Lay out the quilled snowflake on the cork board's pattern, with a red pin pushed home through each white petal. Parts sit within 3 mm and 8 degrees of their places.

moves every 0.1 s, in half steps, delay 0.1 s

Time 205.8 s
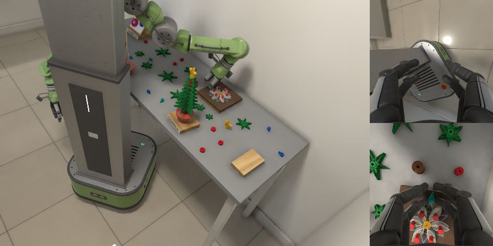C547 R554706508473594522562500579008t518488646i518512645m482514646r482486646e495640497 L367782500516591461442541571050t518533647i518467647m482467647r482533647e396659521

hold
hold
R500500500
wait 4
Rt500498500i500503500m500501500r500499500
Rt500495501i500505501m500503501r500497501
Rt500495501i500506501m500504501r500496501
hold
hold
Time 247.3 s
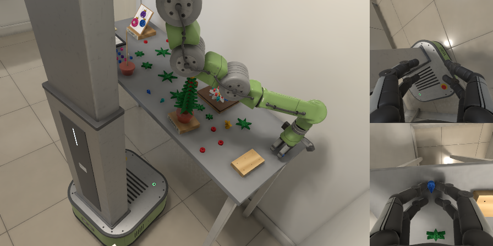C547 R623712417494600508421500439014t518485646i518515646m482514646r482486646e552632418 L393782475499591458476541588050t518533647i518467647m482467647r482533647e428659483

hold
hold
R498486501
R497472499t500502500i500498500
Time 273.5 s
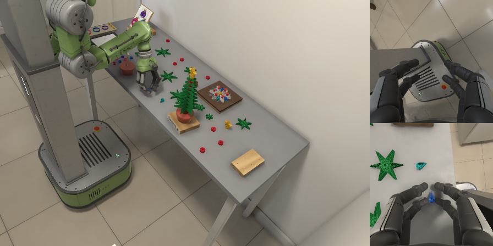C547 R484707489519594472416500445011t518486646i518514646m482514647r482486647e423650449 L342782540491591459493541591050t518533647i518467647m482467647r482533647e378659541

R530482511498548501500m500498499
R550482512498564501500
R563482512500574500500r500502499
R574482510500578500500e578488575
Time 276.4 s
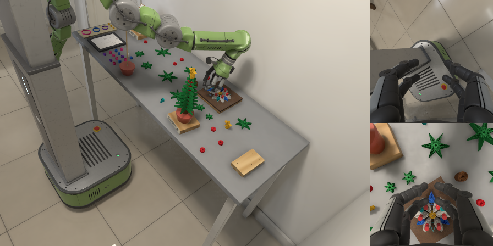C547 R551699492466594494485500599011t518486646i518514646m482514647r482487646e497630480 L342782540491591459493541591050t518533647i518467647m482467647r482533647e378659541

hold
hold
R496506498r500502500
R496514498500502500500
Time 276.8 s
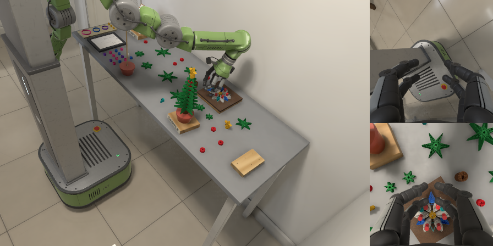C547 R551699492466594494485500599011t518486646i518514646m482514647r482487646e497630480 L342782540491591459493541591050t518533647i518467647m482467647r482533647e378659541

R496522498m500497499
R496526498502502499500
R497522500502502499500
R498514501
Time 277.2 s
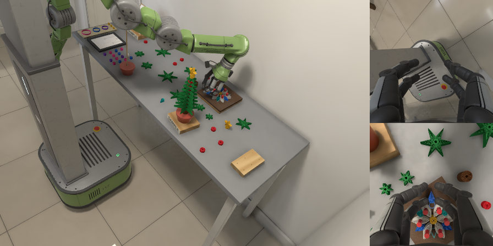C547 R550704492466594496487500599011t518486646i518514646m482513646r482487646e497631480 L342782540491591459493541591050t518533647i518467647m482467647r482533647e378659541

R497506500m500499500r500500501
R497502500500500500500m500502500
Rr500498500
R497498500m500502501r500499500
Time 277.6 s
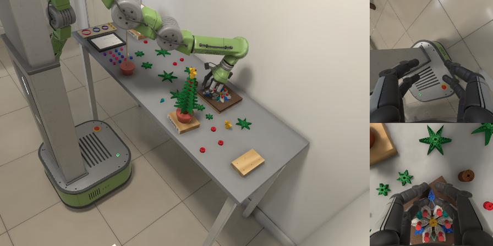C547 R550705492466594496487500599011t518486646i518514646m482512646r482487647e497632480 L342782540491591459493541591050t518533647i518467647m482467647r482533647e378659541

Rt500497500i500503500m500504501r500496500
Rt500496500i500504500m500505500r500495500
Rt500496500m500504500
hold
R496498498
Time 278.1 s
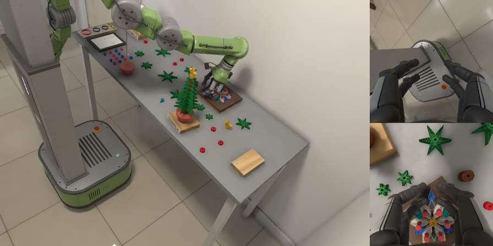C547 R550705492466594496487500599019t518482646i518517646m482518646r482483647e497632480 L342782540491591459493541591050t518533647i518467647m482467647r482533647e378659541

R486498496500498500500
R475498495500496500500
R469498495500494500500
R472498495500494500500
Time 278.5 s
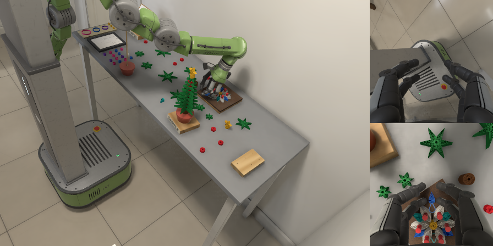C547 R547705491466594495485500599020t518482646i518518646m482518647r482482647e492635479 L342782540491591459493541591050t518533647i518467647m482467647r482533647e378659541

R482498497
hold
hold
hold
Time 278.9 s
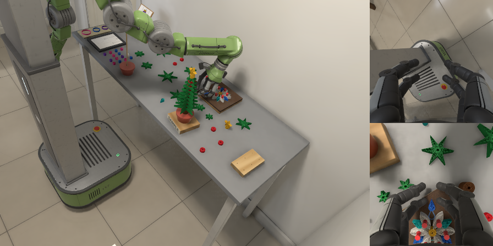C547 R544705491467594494483500599020t518482646i518518646m482518647r482482647e490636479 L342782540491591459493541591050t518533647i518467647m482467647r482533647e378659541

R496498498t500502500i500498500m500497500r500503500
R493498498t500505500i500495500m500495500r500505500
R493498498
R494498500t500505500i500495500m500495500r500505500
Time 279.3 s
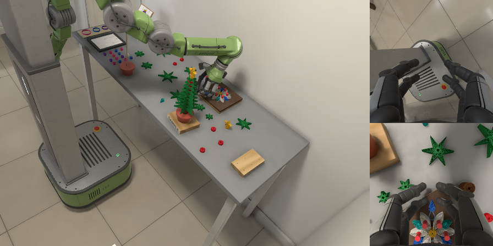C547 R543705490466594494483500599016t518484646i518516647m482516647r482484647e489636479 L342782540491591459493541591050t518533647i518467647m482467647r482533647e378659541

R494498500t500504500i500495500m500495500r500505500
Rt500502500i500497499m500496499r500504499
Rt500501500i500498500m500498500r500502500
Rt500502499i500497499m500497499r500503499
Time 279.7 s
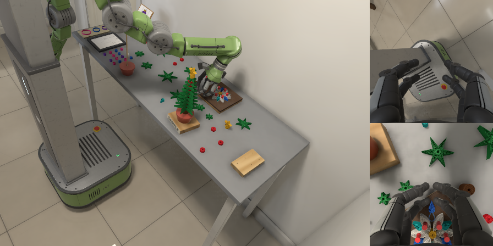C547 R543705490466594494483500599005t518489646i518510646m482510646r482490646e489636478 L342782540491591459493541591050t518533647i518467647m482467647r482533647e378659541

R506498500
R514498501t500501500i500499500
R521498503t500501500i500499499r500502499
R521500503m500499500
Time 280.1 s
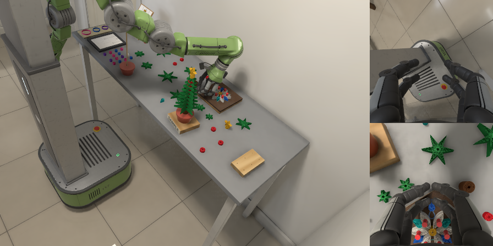C547 R545705491466594494483500599002t518491646i518508646m482508646r482492646e491635479 L342782540491591459493541591050t518533647i518467647m482467647r482533647e378659541

R521498503t500500501i500501501m500502501r500498501
R517498501t500499501
R508498501
hold
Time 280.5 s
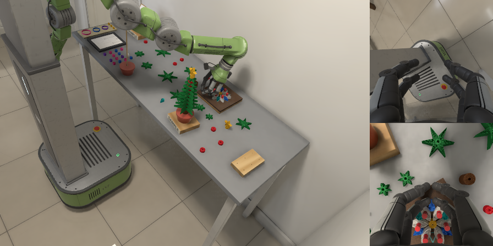C547 R549705491466594494483500599002t518491647i518509646m482509646r482491646e496632480 L342782540491591459493541591050t518533647i518467647m482467647r482533647e378659541

hold
hold
R503498500
R507498502
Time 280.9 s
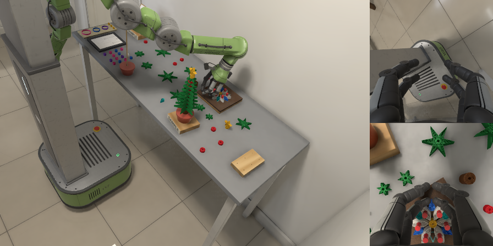C547 R549705491466594494483500599003t518490647i518509647m482509647r482491646e496632480 L342782540491591459493541591050t518533647i518467647m482467647r482533647e378659541

hold
hold
hold
hold
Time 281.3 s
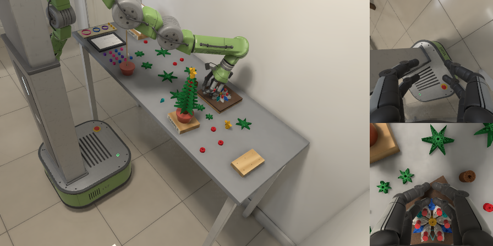C547 R550705491466594494483500599003t518490647i518509647m482510647r482490646e497631480 L342782540491591459493541591050t518533647i518467647m482467647r482533647e378659541

R497484500t500497500i500503500m500503500r500497500
R500472500t500492500i500508500m500508500r500492500
R507468505500498497500t500492500i500509500m500509500r500491500
R516468513502494496500t500494500
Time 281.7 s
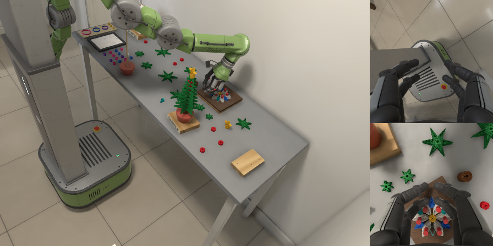C547 R551702492467594494483500599012t518485647i518514647m482514646r482486646e497631480 L342782540491591459493541591050t518533647i518467647m482467647r482533647e378659541

R542464527504486489500m500503500r500497500
R565460545504476480500
R581460557508464472500
R582466564512452468500
